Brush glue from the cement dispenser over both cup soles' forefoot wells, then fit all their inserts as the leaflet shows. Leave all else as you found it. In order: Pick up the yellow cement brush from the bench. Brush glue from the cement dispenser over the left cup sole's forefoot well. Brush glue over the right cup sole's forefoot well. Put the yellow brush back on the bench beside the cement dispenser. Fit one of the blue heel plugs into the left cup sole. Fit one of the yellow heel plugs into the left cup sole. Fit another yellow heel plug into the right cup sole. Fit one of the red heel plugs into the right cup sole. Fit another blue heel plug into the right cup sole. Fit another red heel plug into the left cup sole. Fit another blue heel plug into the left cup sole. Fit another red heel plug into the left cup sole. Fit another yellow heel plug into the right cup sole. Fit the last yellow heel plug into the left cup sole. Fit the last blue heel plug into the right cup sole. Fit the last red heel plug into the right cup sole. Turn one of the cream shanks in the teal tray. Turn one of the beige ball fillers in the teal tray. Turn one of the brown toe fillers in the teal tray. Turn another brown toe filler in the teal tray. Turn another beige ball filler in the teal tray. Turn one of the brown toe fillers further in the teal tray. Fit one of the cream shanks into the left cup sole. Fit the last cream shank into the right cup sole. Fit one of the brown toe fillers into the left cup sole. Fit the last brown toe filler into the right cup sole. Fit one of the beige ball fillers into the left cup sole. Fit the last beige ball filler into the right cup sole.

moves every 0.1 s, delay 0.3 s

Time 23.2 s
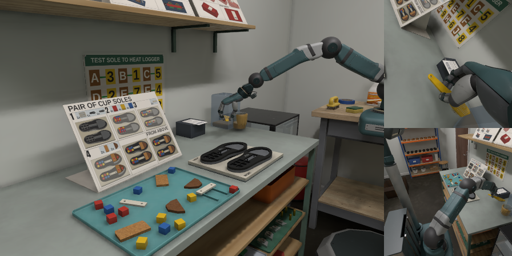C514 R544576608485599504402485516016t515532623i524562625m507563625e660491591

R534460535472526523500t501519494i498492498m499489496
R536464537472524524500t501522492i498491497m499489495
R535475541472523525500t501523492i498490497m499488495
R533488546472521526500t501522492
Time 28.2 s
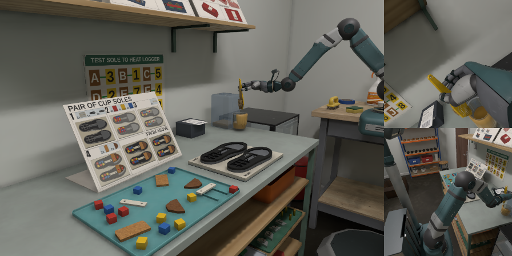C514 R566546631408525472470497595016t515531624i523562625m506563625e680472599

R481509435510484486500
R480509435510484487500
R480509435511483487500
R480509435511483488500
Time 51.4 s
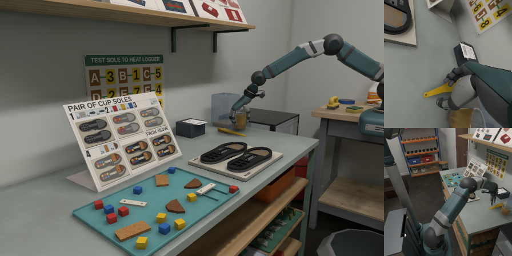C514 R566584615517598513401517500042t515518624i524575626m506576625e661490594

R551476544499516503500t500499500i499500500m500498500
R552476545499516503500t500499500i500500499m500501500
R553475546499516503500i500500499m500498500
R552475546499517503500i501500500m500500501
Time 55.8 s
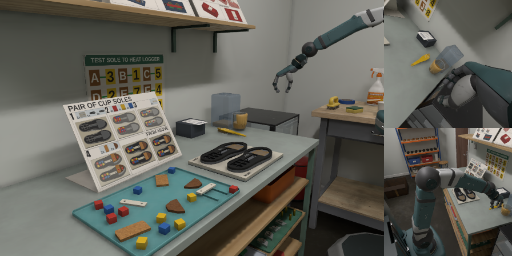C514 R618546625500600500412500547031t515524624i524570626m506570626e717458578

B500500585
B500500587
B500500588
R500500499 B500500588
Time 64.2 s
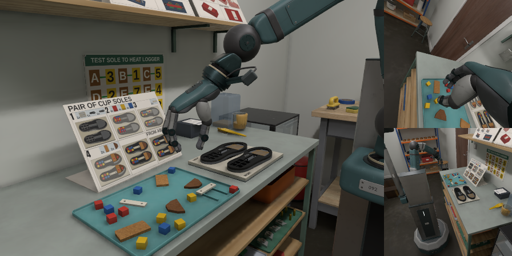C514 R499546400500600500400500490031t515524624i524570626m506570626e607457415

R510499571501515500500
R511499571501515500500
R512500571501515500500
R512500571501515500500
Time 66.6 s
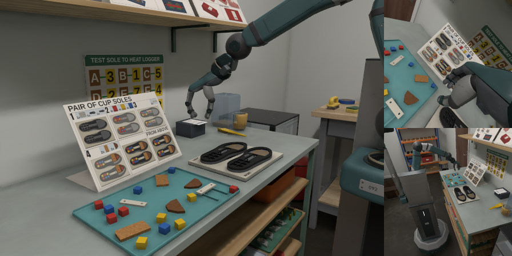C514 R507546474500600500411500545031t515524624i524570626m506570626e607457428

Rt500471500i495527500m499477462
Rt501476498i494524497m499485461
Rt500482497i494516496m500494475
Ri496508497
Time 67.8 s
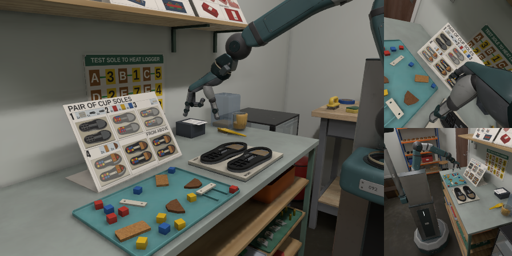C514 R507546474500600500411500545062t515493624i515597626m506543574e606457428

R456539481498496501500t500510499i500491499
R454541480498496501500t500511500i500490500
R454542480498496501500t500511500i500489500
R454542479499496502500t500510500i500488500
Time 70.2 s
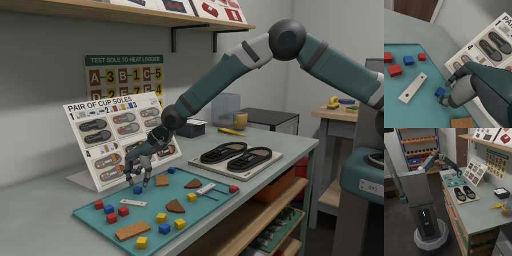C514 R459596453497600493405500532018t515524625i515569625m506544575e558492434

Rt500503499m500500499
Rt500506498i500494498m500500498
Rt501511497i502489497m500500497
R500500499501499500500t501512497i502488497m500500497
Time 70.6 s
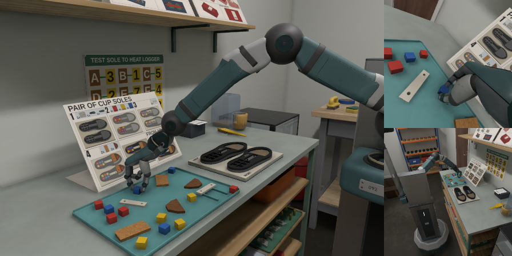C514 R459599453497600493405500532009t515530625i515565626m506544575e557494434

R500500499504493499500t501511497m500500497
R499500498508488497500m500500497
R499501498511485497500i501490497m500500497
R500501498511485498500t501507498i501493498
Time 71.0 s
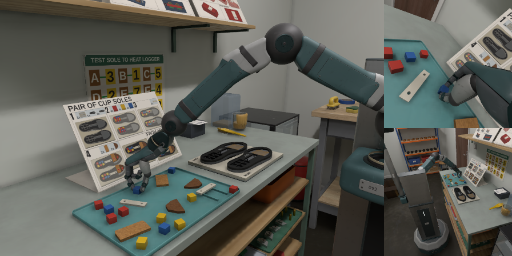C514 R459599453498600494405499531006t515532624i516563625m506544572e557494434

R500501499507490499500t500502499i500497499m500500501
R500501499t500499500i500501500m500500502
Rt500497500i500503500
Rt500496500i500505500
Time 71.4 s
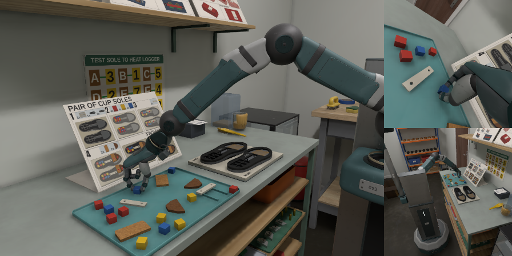C514 R458599453500600509401500511007t516532624i516563625m507544568e556494434

Rt500496500
Rt500497500m500500501
R500499500t500498500m500500502
hold
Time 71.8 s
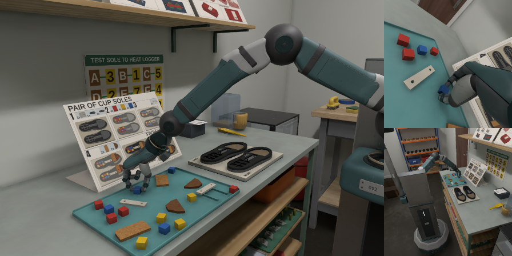C514 R458599453501600509400500509013t515527624i516568625m507544570e556494433

Rt500499500m500500502
R500499501t500504500i500496500m500500502
hold
Ri500495500
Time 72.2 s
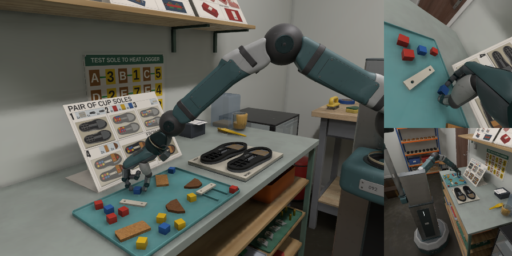C514 R458599453501600509400500510015t515526624i516569625m507544572e556494433

Rt500503500i500496500
Ri500497499
Rt501507498i501493498m500500498
Rt501511497i502489497m500500497
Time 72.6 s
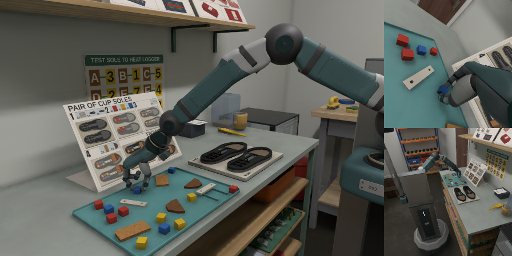C514 R458599453501600510400500510010t515529624i516565625m507544574e556494433

Ri501490497m500500497
Ri501490497m500500497
Rt501510497i501490497m500500497
R500498500m500500497
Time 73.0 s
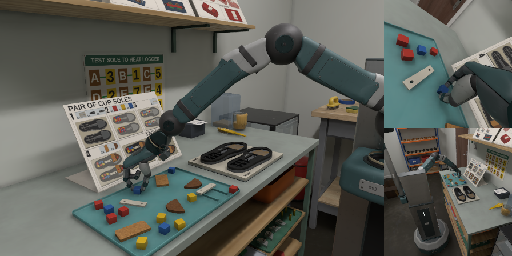C514 R458599453501600510400500510007t516531624i516562625m507544572e556494433

R500491500m500500497
R502482501
R507473507500502500500t500510497m500500497
R515469516500504500500
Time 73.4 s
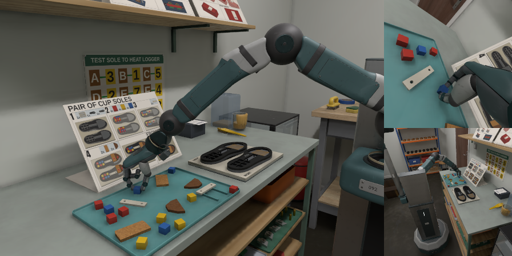C514 R458598453501600510400500510007t516531624i516562625m507544568e557494433

R526478530500506500500m500500497
R537491541500508499500
R542499547500510499500
R543500548500511500500m500501499
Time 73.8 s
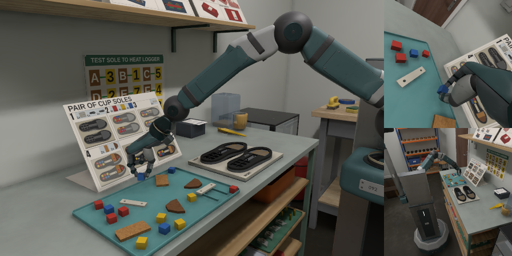C514 R463587458500600509401499513007t515531624i516562625m507544565e561487434

R543500549500511500500
R544500549500511499500
R544501549500511499500
R544500550500512500500
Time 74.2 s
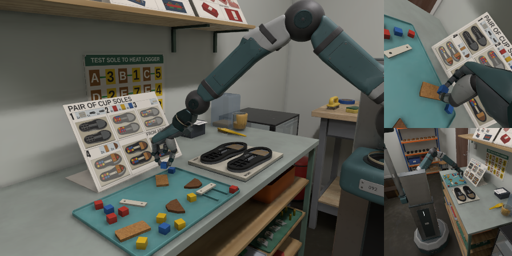C514 R480587476502600509404499527007t515531624i516562625m507545563e570480440

R544500550500512500500
R544500550500512499500
R544501550500512499500
R543501549501512500500
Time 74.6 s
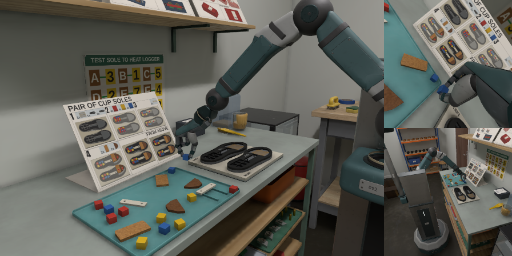C514 R497587496503600508410499543007t515531624i516562625m507545563e578476447

R540501544501511500500
R535502537500509499500
R522506525500506499500
R511510513
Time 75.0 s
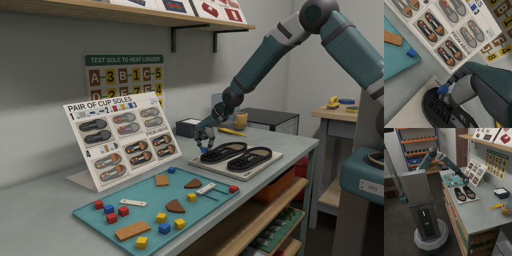C514 R515587516505600507419499558007t515531624i516562625m507545563e585475454

R505508505
hold
hold
hold
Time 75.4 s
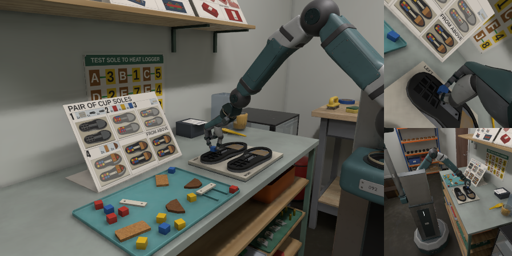C514 R523590524506600507423500564007t515531624i516562625m507545563e588476459

hold
hold
hold
R499502502500501501500
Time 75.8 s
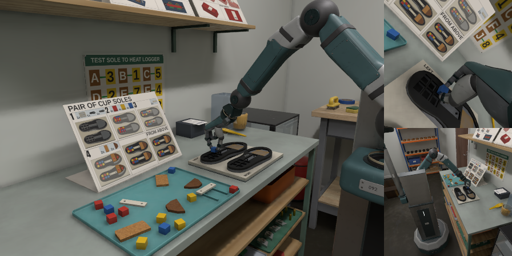C514 R523590525506600507423500564007t515531624i516562625m507545563e588476459

R499504504500502502500
R499504503t502510497
R500504501
R500505500
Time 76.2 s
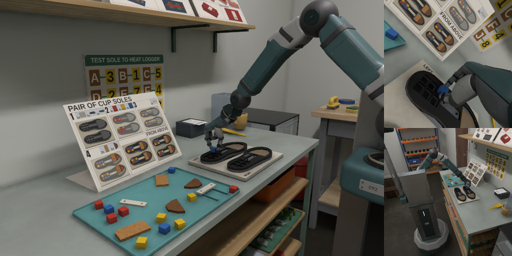C514 R523591525505600507424499565007t515531624i516562625m507545563e588476460

R500506500
R500504500
hold
hold
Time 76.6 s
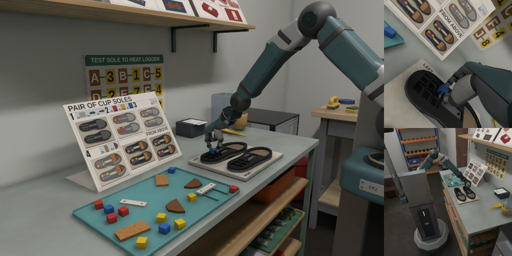C514 R523593526505600507424499565007t516531624i516562625m507545563e587478461

hold
hold
Rt500505499i500495499
Rt500499500i500499500
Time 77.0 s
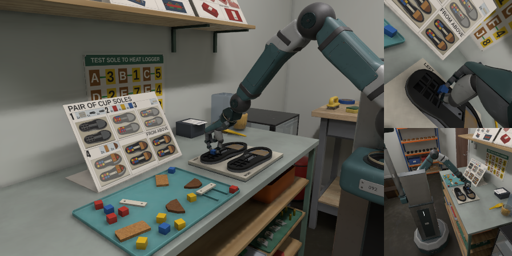C514 R523594526505600507424499565007t516531624i516562625m507545563e587478461

Rt500498500i500502500
R500499501t500496500i500504500
R500491500
R499483496m500500501
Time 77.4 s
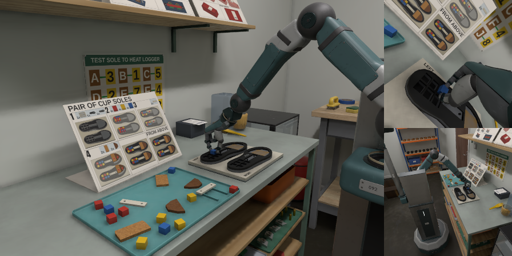C514 R523594526505600507424499565009t515530624i515563625m507545563e587478461

R493484479499499501500i500502500m500499505
R486490461498497502500t500499500i500502500m500498507
R480496448498495502500t500498500m499498508
R477499442497493503500i500501500m499500506
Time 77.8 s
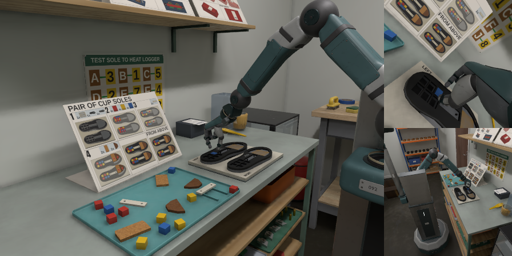C514 R522589524504600507424499565014t515527624i515567625m507545563e588476459

R476501439497493503500
R476502438496493502500t500499501m500500502
R475501438496492502500m500500502
R475501438496492502500
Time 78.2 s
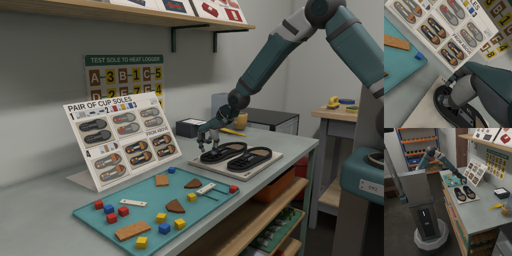C514 R514587503500600504419498559016t515525624i515569625m506543572e587472451

R475501438496492502500
R475501437496492502500
R476502437496492502500
R476502437496492502500
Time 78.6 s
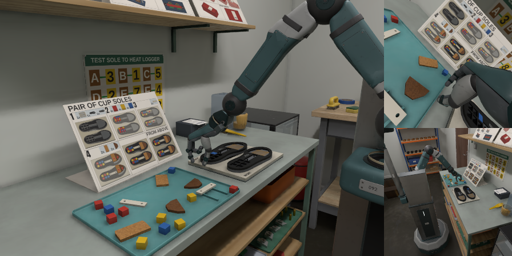C514 R505588478497600499413498550017t515524625i515569625m506543574e584470442

R475502437496492501500
R475501437495492501500i500501500
R476501437495492501500
R477501438496493501500
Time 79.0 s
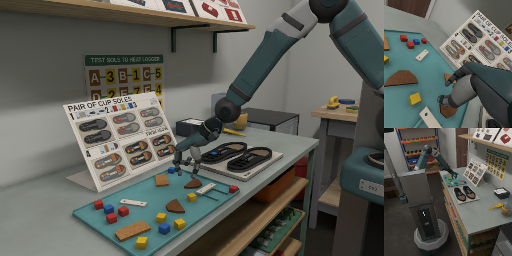C514 R495589453495600493408498539017t515524625i515569625m506543574e580470433

R478502443496493501500
R481503451497495501500
R488507468498497501500
R494510484499499500500
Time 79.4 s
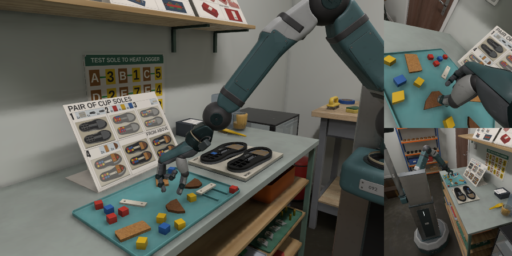C514 R485589428495599487404499529017t515524625i515570625m506543574e576472424

R498508494499500500500
hold
hold
hold
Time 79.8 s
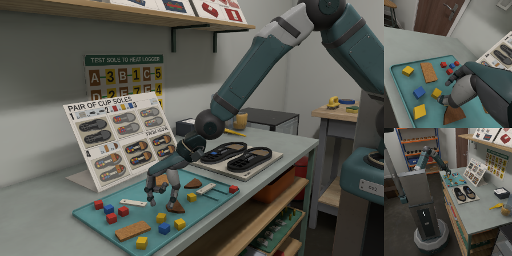C514 R481592417496599484403500525017t515524625i515570625m506543574e571475420

hold
hold
hold
R500505496501498500500
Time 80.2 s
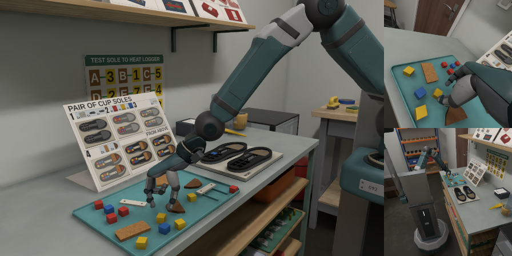C514 R481593416495599483403500525017t515524625i515570625m506543574e571476419

R500511494502496499500
R500515495
R500515498t500506500i500495500
R500510499
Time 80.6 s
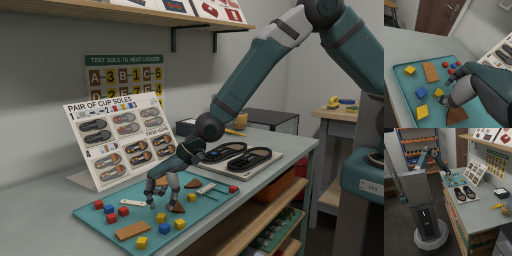C514 R481594415496599484403500523017t515524625i515570625m506543574e570476419

R500504500t500506500
Rt500501500i500498500
Rt500504499i500496499m500500499
Rt501509498i501491498m500500497
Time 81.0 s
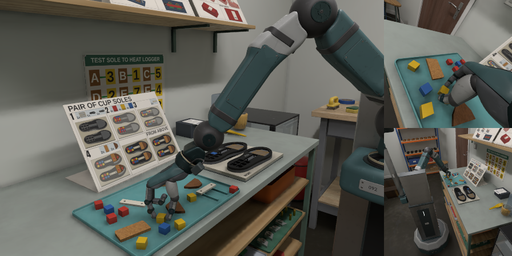C514 R481599414497599485402500522010t515529625i516566625m506543574e567479419

R500500500501499500500t501512496i501488496
R500500499504495500500i501489497m500500497
R499500498507490499500t500511497m500500497
R499500497512483499500m500500497
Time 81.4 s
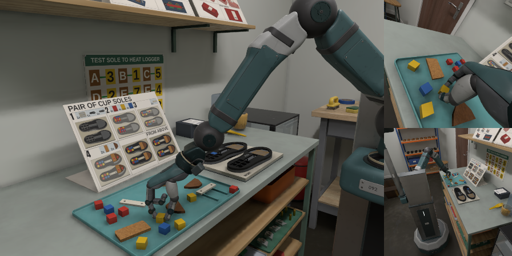C514 R481599415497599485402500522007t516532624i516564625m506543572e567479419

R500500497515479499500m500500497
R500501498514481499500t501511497m500500497
R500501498510486500500t501508498i502492498
R500501499505492500500t500503499i500497499m500500501
